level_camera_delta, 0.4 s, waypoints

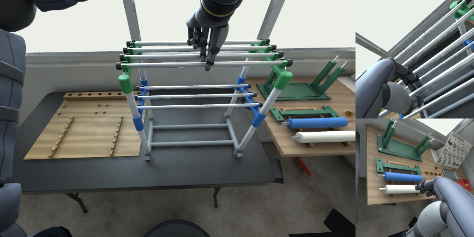R 470 266 208, 0 100 0, 56 0 83, 96, tips 15 -12 123, 21 106 124, 4 106 125, -13 107 122, -28 104 102. L 74 187 352, -2 100 0, 4 0 -100, 11, tips 15 -33 124, 24 -59 125, 7 -59 125, -10 -43 56, -22 -41 51. Base. Head 6 49. Camera 610, 0 75 66, 100 0 0

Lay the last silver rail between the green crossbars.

L500500500500500500528t500514500i500486500m500485500r500501504l500502505 E501500
